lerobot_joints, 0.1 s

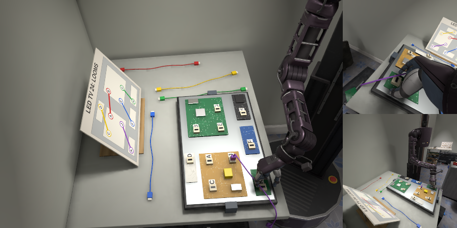R joints 11 6 -31 83 -27 -70 98, 496 -100 77, 27 18 -94, 57 -82 1, 29, tips 13 11 105, 13 68 105, 5 37 62, -8 34 55, -18 33 50. Torso joints 880. Base. Camera 1019 -71 1040, -50 -38 -78, -55 83 -6
{"j1.pos": 10.9, "j2.pos": 6.1, "j3.pos": -30.5, "j4.pos": 82.5, "j5.pos": -27.1, "j6.pos": -70.4, "j7.pos": 97.8, "grip.pos": 36, "thumb_x.pos": 12.7, "thumb_y.pos": 10.6, "thumb_z.pos": 104.7, "index_x.pos": 12.7, "index_y.pos": 67.8, "index_z.pos": 105.2, "middle_x.pos": 5.2, "middle_y.pos": 36.8, "middle_z.pos": 62.0, "ring_x.pos": -8.1, "ring_y.pos": 34.0, "ring_z.pos": 55.1, "little_x.pos": -18.2, "little_y.pos": 33.0, "little_z.pos": 49.6, "t1.pos": 880.3, "forward.pos": 0.0, "left.pos": 0.0, "turn_left.pos": 0.0}

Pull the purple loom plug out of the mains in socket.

{"j1.pos": 11.1, "j2.pos": 6.4, "j3.pos": -30.4, "j4.pos": 82.4, "j5.pos": -26.8, "j6.pos": -70.6, "j7.pos": 97.4, "grip.pos": 36, "thumb_x.pos": 13.0, "thumb_y.pos": 10.1, "thumb_z.pos": 104.5, "index_x.pos": 12.5, "index_y.pos": 68.5, "index_z.pos": 105.3, "middle_x.pos": 5.2, "middle_y.pos": 36.4, "middle_z.pos": 61.9, "ring_x.pos": -8.2, "ring_y.pos": 34.0, "ring_z.pos": 54.9, "little_x.pos": -17.9, "little_y.pos": 32.9, "little_z.pos": 50.3, "t1.pos": 880.3, "forward.pos": 0.1, "left.pos": 0.2, "turn_left.pos": 0.0}
